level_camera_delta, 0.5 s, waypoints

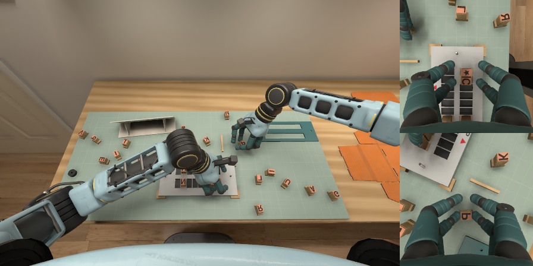R 141 580 327, -38 91 -18, -42 0 91, 11, tips 19 -14 130, 19 14 130, -19 16 131, -19 -18 131. L 57 562 191, 42 91 1, 1 0 -100, 39, tips 19 28 131, 19 -27 131, -19 -27 131, -19 26 130. Base. Head 0 57. Camera 1429, 0 84 54, 100 0 0

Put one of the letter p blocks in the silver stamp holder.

R491455490502477499505t500497501i500502501m500499501r500502501 L446479518500490500501t500500500i500500500m500499500r500500500 B500500500
